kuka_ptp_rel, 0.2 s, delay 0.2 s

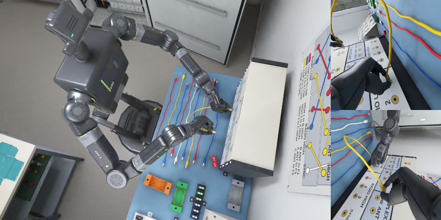R joints 49 36 -45 106 53 -55 -54, 559 -99 223, 77 -3 -64, 3 100 0, 3, tips 14 34 124, 16 57 126, 7 45 64, -10 43 57, -22 42 52. L joints 40 27 -54 82 37 -21 -63, 625 80 84, 90 5 -44, -6 100 0, 0, tips 14 -36 124, 16 -58 125, 6 -45 63, -10 -43 56, -22 -42 52. Torso joints 388. Base. Camera 529 -346 1150, -21 29 -93, 95 29 -12

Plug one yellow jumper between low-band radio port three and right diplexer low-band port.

R: GRIP(0.0)
L: PTP_REL {A1 1.15, A2 -0.11, A3 -1.08, A4 -1.46, A5 1.43, A6 0.86, A7 -0.58}
L: GRIP(0.0)
SET_base({forward -0.3, left 0.1, turn_left 0.01})
